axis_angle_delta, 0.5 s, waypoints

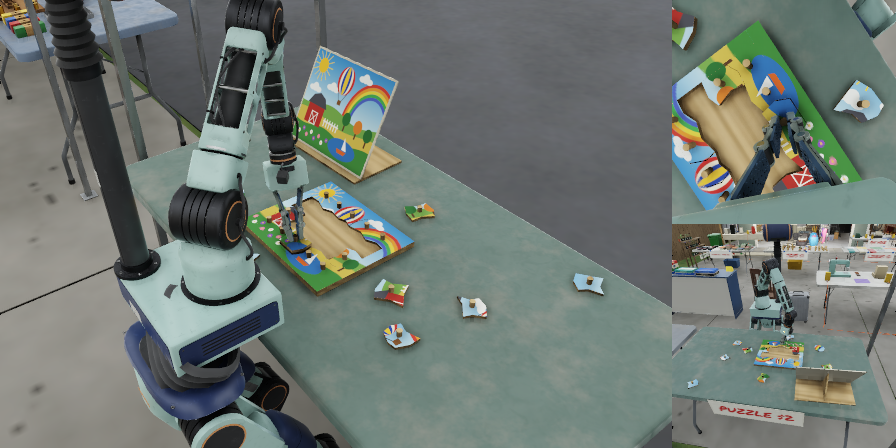R 327 225 55, -9 -26 -96, -95 32 0, 12. Base. Camera -312 -888 1019, 46 66 -59, 81 -59 -3

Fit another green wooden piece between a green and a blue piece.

position: -0.1 0.1 -0.8; gripper: 0.0
